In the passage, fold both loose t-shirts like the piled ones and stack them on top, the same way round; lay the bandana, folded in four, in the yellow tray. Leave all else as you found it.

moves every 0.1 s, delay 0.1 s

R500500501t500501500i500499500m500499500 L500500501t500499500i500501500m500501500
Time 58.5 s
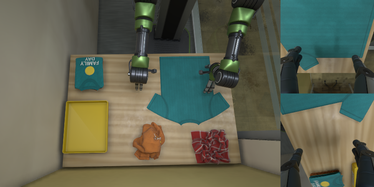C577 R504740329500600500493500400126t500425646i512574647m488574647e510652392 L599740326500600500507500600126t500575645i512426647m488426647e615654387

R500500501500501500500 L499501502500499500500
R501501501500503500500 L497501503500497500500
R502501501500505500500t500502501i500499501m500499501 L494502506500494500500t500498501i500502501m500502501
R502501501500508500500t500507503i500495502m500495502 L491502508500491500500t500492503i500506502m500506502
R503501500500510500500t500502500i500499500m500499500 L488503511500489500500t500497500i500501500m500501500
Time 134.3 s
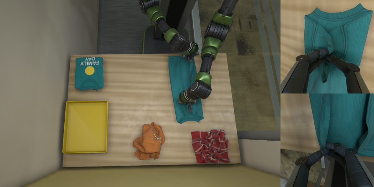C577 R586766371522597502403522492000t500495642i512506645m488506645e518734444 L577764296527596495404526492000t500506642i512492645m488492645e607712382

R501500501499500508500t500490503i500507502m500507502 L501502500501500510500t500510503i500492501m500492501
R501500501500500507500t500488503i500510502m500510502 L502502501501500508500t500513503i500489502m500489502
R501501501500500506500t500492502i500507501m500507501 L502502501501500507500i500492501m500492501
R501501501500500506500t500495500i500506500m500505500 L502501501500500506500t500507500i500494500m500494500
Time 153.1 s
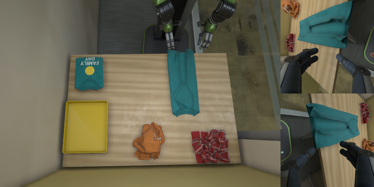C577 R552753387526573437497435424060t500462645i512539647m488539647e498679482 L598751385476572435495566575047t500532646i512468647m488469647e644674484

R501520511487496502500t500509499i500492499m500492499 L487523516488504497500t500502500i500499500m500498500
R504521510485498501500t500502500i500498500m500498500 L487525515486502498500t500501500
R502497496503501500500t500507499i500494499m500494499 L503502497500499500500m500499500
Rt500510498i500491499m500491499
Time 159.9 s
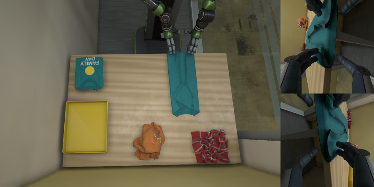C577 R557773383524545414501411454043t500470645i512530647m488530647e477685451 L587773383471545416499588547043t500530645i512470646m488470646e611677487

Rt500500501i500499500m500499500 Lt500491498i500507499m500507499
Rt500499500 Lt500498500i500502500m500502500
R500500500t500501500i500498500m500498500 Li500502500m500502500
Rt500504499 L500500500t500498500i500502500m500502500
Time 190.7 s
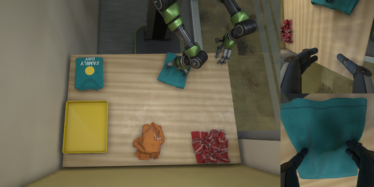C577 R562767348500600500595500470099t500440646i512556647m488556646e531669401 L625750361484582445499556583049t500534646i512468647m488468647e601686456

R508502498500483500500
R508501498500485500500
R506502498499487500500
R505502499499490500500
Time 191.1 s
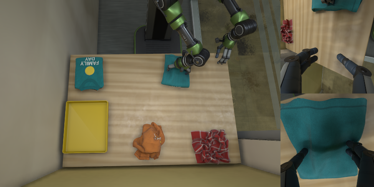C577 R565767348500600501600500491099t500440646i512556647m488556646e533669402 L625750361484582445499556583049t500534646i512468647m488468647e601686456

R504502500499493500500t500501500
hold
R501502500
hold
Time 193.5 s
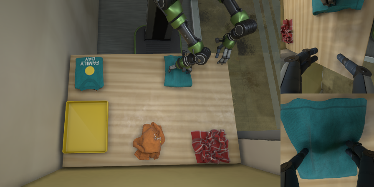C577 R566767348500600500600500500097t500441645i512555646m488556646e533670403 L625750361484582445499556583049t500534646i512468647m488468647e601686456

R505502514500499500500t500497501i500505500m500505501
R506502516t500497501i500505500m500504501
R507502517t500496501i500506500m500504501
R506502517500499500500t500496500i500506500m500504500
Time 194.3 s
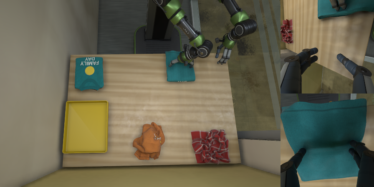C577 R570767358500600500600500502114t500434646i512566647m488565647e531674411 L625750361484582445499556583049t500534646i512468647m488468647e601686456

R504502511t500502500i500498500m500498500
R503502509t500508501i500493501m500494501
Rt500515502i500488502m500489502
Rt500515502i500488502m500489502
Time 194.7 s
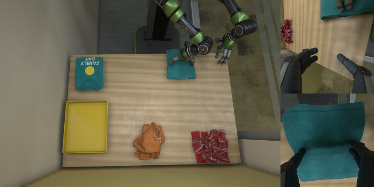C577 R571767362500600500600500503112t500435646i512565647m488564647e530676414 L625750361484582445499556583049t500534646i512468647m488468647e601686456

Rt500508501i500493501m500493501
Rt500502500i500497500m500496500
Rt500499499i500500499m500499499
Rt500498499m500500499
Rt500498499i500501499
R500501501499500500500
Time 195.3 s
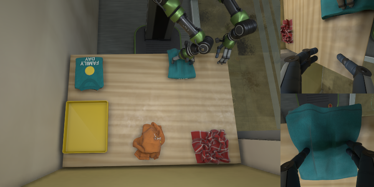C577 R572767362501600500600499503096t500444647i512558647m488557647e530676414 L625750361484582445499556583049t500534646i512468647m488468647e601686456

R500494501498500500500t500497500i500501500m500501500 L499500500
R500487501497500501500t500495500i500503500m500503500
R499481502496500500500t500493499i500505499m500505499 L499500499
R498480503494501500500t500496499i500502499m500503499 L498501500
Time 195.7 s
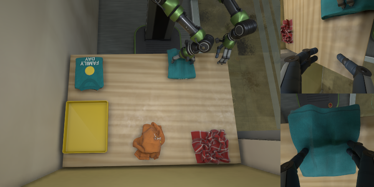C577 R572763363500600498600500503104t500439646i512560647m488560647e527678417 L625750361484582445499556583049t500534646i512468647m488468647e602686456

R496482503492503499500i500501500 L497501501
R494486504491506499500i500499500 L495501502
R491489505491509498500t500504501i500496501m500496501 L493501502
R488491506491512497500t500503500i500496500m500496500 L491501503
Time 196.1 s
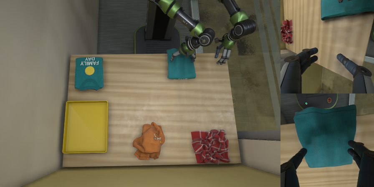C577 R570757364501599487600499497105t500438646i512560647m488561646e522681422 L623750361484582445499556583049t500534646i512468647m488468647e602686457

R486492506491514495500t500505501i500496501m500495501 L490501503499501500500
R485494507491516494500t500512501i500491501m500491501 L489500504
R485495507491518493500t500501500i500499500m500499500 L488500505
R485496507492519493500t500506500i500495500m500494500 L488500505499500501500
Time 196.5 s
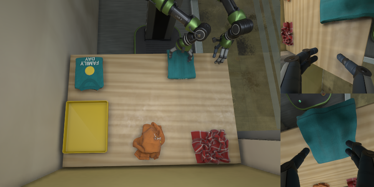C577 R565754365504597477598492481091t500446647i512554647m488554647e516683427 L620750362483581444499557582049t500534646i512468647m488468647e601686459

R485497507493518492500t500499499i500500499m500500499 L487501505
R485498508493518491500t500504500i500497500m500497500 L487501505
R487498508493517491500t500500499m500499499 L487501506
R489499508493516491500t500504500i500496500m500496500 L487501506499501501500
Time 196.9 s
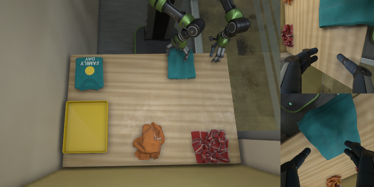C577 R560753367507594467590479461087t500448646i512552647m488552647e508686433 L616750363483581444499557582049t500534646i512468647m488468647e601685462

R491499507494515491500t500501500i500498500m500498500 L487501506
R492500508495515491500t500505500i500496500m500495500 L486501506499501501500
R492499508496516490500t500501500i500498500m500498500 L484501507
R492499509496516489500t500504500i500497500m500496500 L483501508498500501500
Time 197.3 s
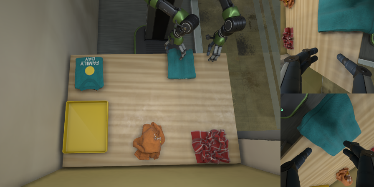C577 R557752370510590459577467446080t500451646i512549647m488548647e501687439 L611750365481580443499558582049t500534646i512468647m488468647e601685465

R492499509496516489500t500501500m500499500 L482501509498501501500
R492500510497515489500t500504500i500497500m500496500 L481502510498501501500i500499500m500499500
R492500510497515489500t500501500m500499500 L481502510498501501500
R492500510497515488500t500505500i500497500m500496500 L481502511498501502500
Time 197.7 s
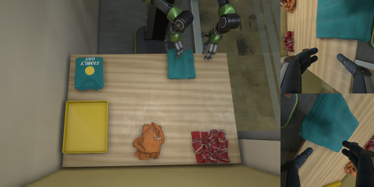C577 R554751373514587452560454434075t500454646i512546647m488545647e494687444 L604750368480579441499560580049t500534646i512467647m488467647e602683470

R493501511497515488500t500502500m500498500 L481502511497501502500
R494501512497514488500t500505500i500496500m500495500 L481502513497501502500t500501500
R495501512497513488500t500501500i500497500m500498500 L482502514496501501500
R496500513496512488500t500505499i500497500m500496500 L483502515496501501500
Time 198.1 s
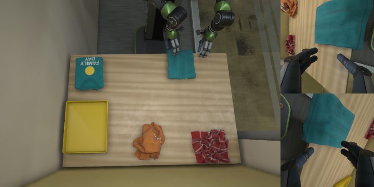C577 R552751377517583446540445427068t500457646i512543647m488542647e487686451 L597751372478576439499562578050t500534645i512467647m488467647e604682476

R496501513496510489500t500501500m500499500 L484503515496502502500
R497501514494509489500t500504500i500497500m500497500 L485503516496502502500i500499500m500499500
R498504516493508490500t500501500m500499500 L486505519494502502500
R500507519491507490500t500504500i500497500m500497500 L487508523492501502500
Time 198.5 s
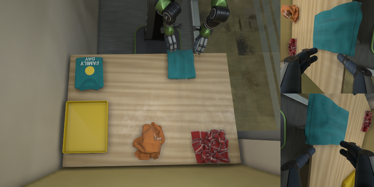C577 R551751382521576438520435427061t500461646i512540647m488539647e478684458 L591751378475572435499567574051t500535645i512467647m488467647e608678485

R501514524489506490500t500501500i500497500 L488514530489501502500
R502521527486506490500t500504499i500497499m500497499 L489520534487502501500t500501500i500499500m500499500
R503528526485505491500t500501500i500497500m500498500 L490526534485502501500
R505532522485503492500t500504500i500497500m500497500 L492530529484501501500t500502500i500498500m500498500
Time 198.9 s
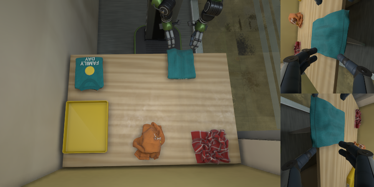C577 R551756389523564427507424436056t500464645i512537647m488537646e469682459 L587756388473563427499576565052t500535645i512466647m488466647e613673493

R506535515486502494500t500499500i500499500m500499500 L495533520485501501500
R506536508488501497500 L497534511487501501500
R505532504491500499500t500498500 L498531504490500500500
R503526502494499500500 L498525501493500500500
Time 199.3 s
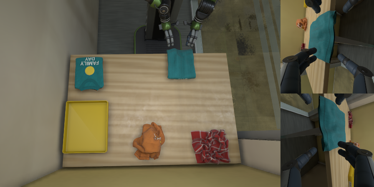C577 R554769394525548416501413451055t500463645i512536647m488535646e468683449 L585769394472547416499587550055t500537645i512465647m488465647e627671492

R502516501 L498515501
L499507500
hold
hold
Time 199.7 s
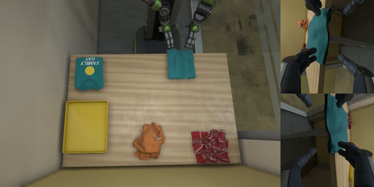C577 R554773394525546415501412453055t500463645i512536647m488535646e471683448 L585772395472545415499588547055t500537645i512465647m488465647e630673489

hold
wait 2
R500502499 L501502499
hold
hold
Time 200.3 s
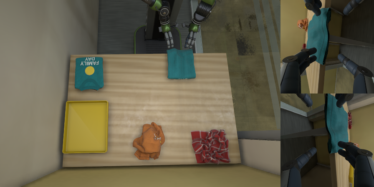C577 R554773394525546415501412453055t500463645i512536647m488535646e471683448 L585772394472545415499588547055t500537645i512465647m488465647e629673489

hold
hold
R501501499i500501500m500501500 L500501498t500501500
R501501497500499499500t500499500 L500502496500501500500i500499500m500499500
R502501493 L500503494500502501500
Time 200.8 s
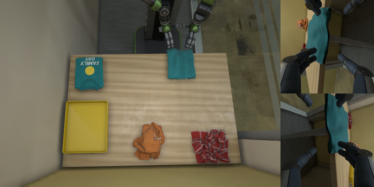C577 R554773394525546415501412453055t500463645i512536647m488536646e471683448 L585772394472545415499588547055t500537645i512465647m488465647e628673489

R502502490500498498500 L501503491t500501500
R503502488 L501502488500502501500
R502502486 L500502486
R502501483 L500502484
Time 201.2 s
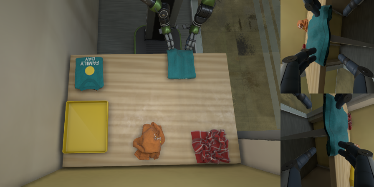C577 R555773390528545415500412453057t500462645i512536647m488536646e473684450 L585773390470544416499588547056t500538645i512464647m488464647e617675490

R501501482 L500502482
R500501483 L500501482
R499502486 L500502486
R500504491 L500503491
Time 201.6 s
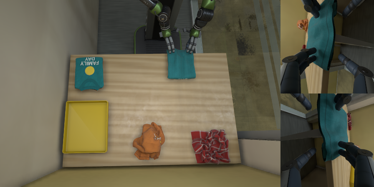C577 R556773384528545415500412453057t500462645i512536647m488536646e475684452 L585773384469544416500588547057t500538645i512464647m488464647e614677487

R500506496 L500506496
R500507499 L500507499
R500507500 L500507500
L500505500
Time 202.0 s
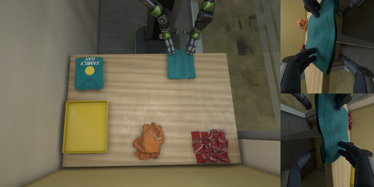C577 R556775382528545415500412453057t500462645i512536647m488536646e477684452 L585774383469545416499588547057t500538645i512464647m488464647e613678485

hold
R500502500 Lm500500499
Rm500500501
hold
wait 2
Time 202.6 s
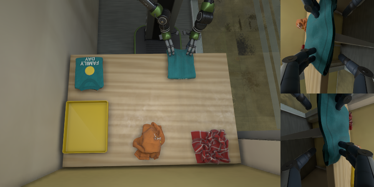C577 R556776382528545415500412453057t500462645i512536647m488538647e477685452 L585775383469544416500588547057t500538645i512464647m488463646e613678485

hold
R500501502 L500502501
R500502503500499500500 L500502502
R500502505 L500502505
R500502506m500499499 L501501506500501501500m500501501
R500501506m500498499 L501501506m500502501
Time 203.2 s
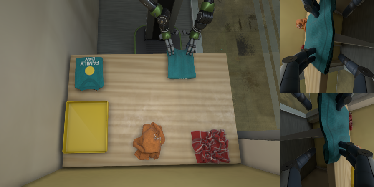C577 R556776383529545416501412453058t500462645i512536647m488538647e477685452 L585776384469545416500588547058t500538645i512464647m488462646e613678485

R500501505 L500501505
hold
hold
Rm500498500
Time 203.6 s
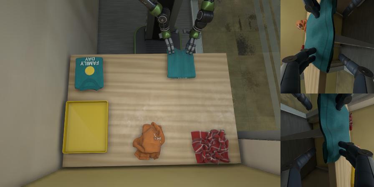C577 R556776385529545416501412453057t500462645i512536647m488537646e476684451 L585776385468544416499588547057t500538645i512464647m488463647e612677486

Lm500503499
Rm500497500
R500500500m500499500 Li500501499m500502499
Rt500504500i500497500m500497500 L500500500t500496500i500503500m500503500
R500499499t500503500 L500499499t500497500i500504500
R500499499t500505500i500496500m500496500 L500498499t500495500i500504500m500504500
R500498499t500511498i500491499m500490499 L501498499t500488498i500509499m500510499
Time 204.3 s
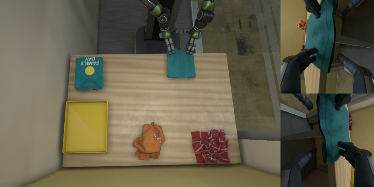C577 R556775385529545416501412453053t500465645i512534647m488536647e476684451 L585775385468544416499588547052t500535645i512467647m488465647e613677486

R500498499t500504500i500496500m500495500 L500498499t500499500i500501500m500501500
R500498499t500504500i500495500m500495500 L500498499t500493499i500506499m500506499
R499498499t500501501i500497500m500495500 L500498499t500499501i500503500m500503500
R500498498t500504500m500497500 L500497498t500497500
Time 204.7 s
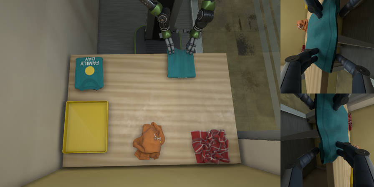C577 R556774384529545416501412453041t500471645i512529646m488530647e476684452 L585774385468544416499588547040t500528645i512472646m488470646e612677487

R500497498t500502500i500497500m500497500 L500497498t500489497i500509498m500510498
R500497498t500504500i500496500m500495500 L500497498t500479493i500516496m500517496
R500497499t500504500i500496500 L500498498t500478492i500517495m500518495
R500498499t500504500i500496500m500492500 L500498499t500484494i500514496m500515496
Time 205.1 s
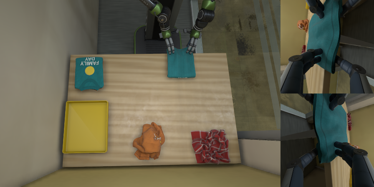C577 R556773384529545416501412453033t500475645i512525646m488526647e475684452 L585773384468544416499588547014t500513641i512483644m488480644e612677487

R500498499t500504500i500496500m500495500 L500498499t500490497i500511497m500513496
R500498499t500504500i500492500m500492500 L500499500t500492498i500511498m500513497
R500498499t500504500i500496500m500495500 L500500500i500511497m500513497
R500499499t500504500i500496500m500494500 L500500500t500491497i500512496m500513496
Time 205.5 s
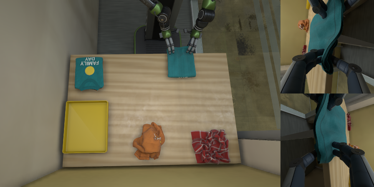C577 R556772383529545416501412453022t500480645i512519646m488520647e475684453 L585771383468544416499588547003t500506640i512488644m488485644e612676488

Rt500504500i500495500m500495499 Lt500490496i500513495m500514495
Rt500504499i500497499 Lt500489495
Rt500512495i500490497m500489496 Li500513495
R500501500t500519491i500485494m500482493 Li500514495m500514495
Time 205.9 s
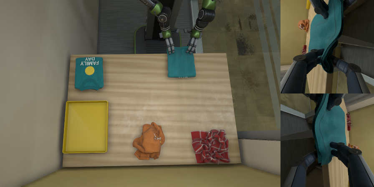C577 R556771383529545416501412453010t500487644i512513645m488515646e475684453 L585771383468544416499588547002t500506640i512488645m488486645e612676488

Rt500519491i500485494m500482493 Lt500489495
Ri500486494m500483493 L500501500
R499502501500499500500 Li500514494m500515494
Lt500488494
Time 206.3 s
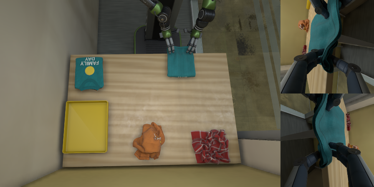C577 R556771383529545415501412453002t500493642i512511645m488513646e475684453 L585771383468544416499588547002t500506641i512488645m488486645e612676488

hold
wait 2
R499500501 L499499501
R499497501 L499496501
R499493501501501500500 L499492501
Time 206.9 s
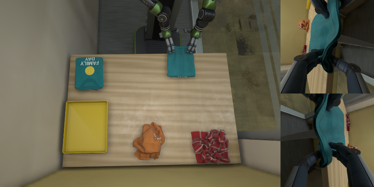C577 R556770383530545416501411454002t500493642i512511645m488512646e474684453 L585770384468544416499588547002t500506641i512488645m488487645e612676488

R500490501i500486494m500484493 L500489501501499500500
R500486500t500514493i500486494 L500486501i500515494
R500484500 L500483500
R500482499 L499482498
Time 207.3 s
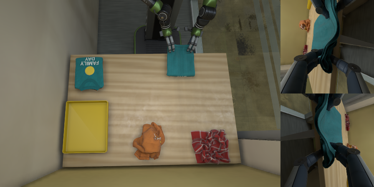C577 R556765383529545416501412453000t500493642i512510645m488511645e472683454 L585765384469545416499588548001t500507641i512489645m488488645e613674491

R500482497 L499482497t500487494
R500482496 L500482496
R500483495 L500482495m500514494
R500484494 L500484494
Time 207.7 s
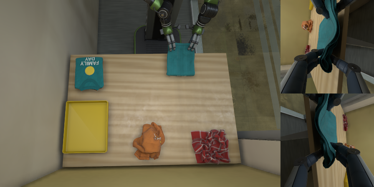C577 R556758382529545416501412453000t500493642i512510645m488510645e470682456 L585758383469545416499588548001t500506641i512488646m488487645e614673493

R500485494 L500486494
R500489495 L500489494
R501492496 L500493496
L500496498
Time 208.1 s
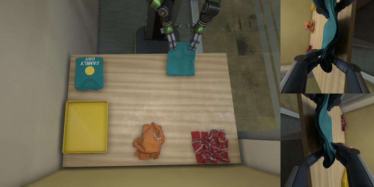C577 R555754380529546416501412453000t500493642i512510645m488510645e469682457 L585754381469545416499588548001t500506641i512488646m488488645e613673494

L500499499
hold
hold
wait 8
R499498499501501500500 L500498499501501500500
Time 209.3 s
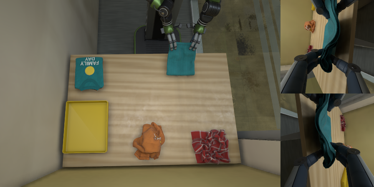C577 R556753380529545416500412453000t500493642i512510645m488510645e469682457 L585753380469545416499588548001t500506641i512488646m488488645e613673494

R499494498503501501500 L500494498502501500500
R498488496505501501500 L499489496504502500500
R498484495506502501500 L498485495506502501500
R496480495508503502500 L497481494508503502500
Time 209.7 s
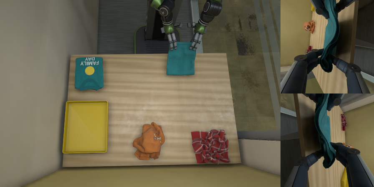C577 R555749379527550418501414448000t500493642i512510645m488510645e470682459 L585749379467549419499586552001t500506641i512488646m488488645e611673494

R495478495509503503500 L495479494509503502500
R494477495510503503500 L494477495510504503500
R493477496511504503500 L493477496510504503500
R492477497511504503500 L491478497510504503500
